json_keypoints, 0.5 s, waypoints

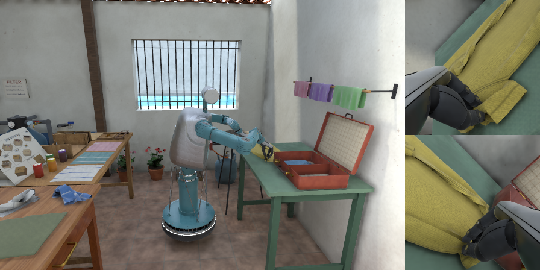R 601 -142 33, 3 0 -100, 100 4 3, 0, tips 13 39 125, 21 51 126, 4 51 125. L 504 146 16, 2 -1 -100, -100 -4 -2, 0, tips 15 -35 125, 22 -49 125, 4 -49 125. Base. Camera 44 -1812 682, 4 96 -27, 100 -4 0
{"right": {"points": [598.3, -142.0, 152.5, 591.5, -142.4, 32.3, 611.5, -141.5, 32.8], "thumb": [13.4, 38.5, 124.8], "index": [21.2, 51.4, 125.7], "middle": [3.7, 51.0, 125.0]}, "left": {"points": [501.7, 146.8, 136.4, 494.1, 145.7, 16.2, 514.0, 146.5, 16.6], "thumb": [14.8, -35.0, 124.8], "index": [22.1, -49.1, 125.3], "middle": [3.8, -49.0, 125.3]}, "base": [0.0, 0.0, 0.000]}

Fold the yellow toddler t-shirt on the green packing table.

{"right": {"points": [598.7, -141.9, 152.3, 591.8, -142.4, 32.1, 611.8, -141.5, 32.6], "thumb": [18.2, 68.7, 111.2], "index": [19.4, 33.1, 117.0], "middle": [5.0, 42.7, 120.5]}, "left": {"points": [509.1, 147.0, 140.3, 500.7, 146.1, 20.2, 520.6, 146.9, 20.4], "thumb": [18.8, -64.7, 111.9], "index": [18.8, -29.9, 116.2], "middle": [4.9, -39.2, 120.4]}, "base": [0.2, 0.0, 0.000]}
